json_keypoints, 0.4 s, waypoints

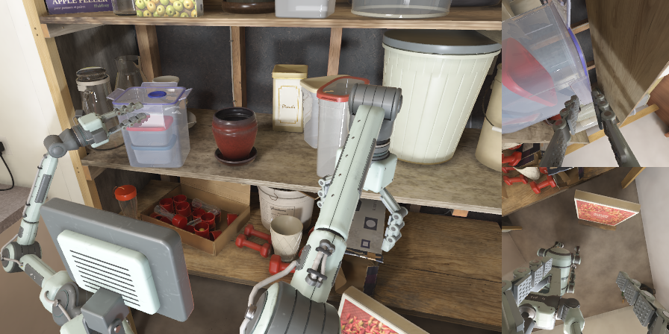R 466 -215 170, 0 0 -100, 0 -100 0, 116. L 435 523 216, 98 -11 17, -18 -16 97, 25. Camera -10 -456 591, 59 64 -49, 72 -69 -2
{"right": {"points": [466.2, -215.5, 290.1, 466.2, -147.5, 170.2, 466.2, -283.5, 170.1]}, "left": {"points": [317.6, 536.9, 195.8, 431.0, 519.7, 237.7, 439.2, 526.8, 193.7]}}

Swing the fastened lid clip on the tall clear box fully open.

{"right": {"points": [466.7, -215.0, 290.3, 466.7, -147.0, 170.3, 466.7, -283.0, 170.3]}, "left": {"points": [318.8, 537.7, 191.9, 432.5, 520.6, 230.5, 439.5, 526.7, 196.7]}}
